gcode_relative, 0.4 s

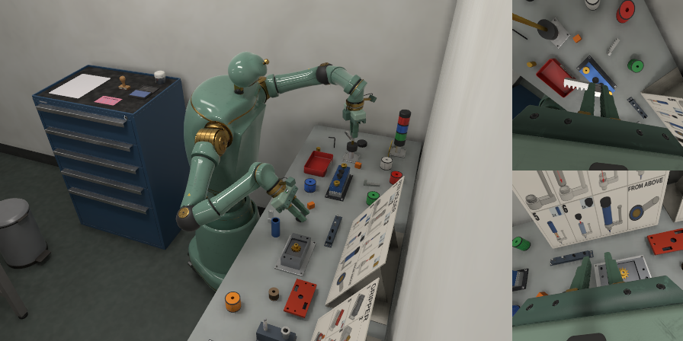R 502 -353 159, 74 0 -67, 0 -100 0, 26. L 575 93 249, 7 3 -100, 57 -82 1, 11. Base. Camera 800 -1416 1157, -33 74 -59, 92 38 -4

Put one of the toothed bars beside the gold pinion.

T2 G91 G1 X-33.2 Y-75.1 Z-44.2 A0.3 B0.2 C-13.7 S0.0
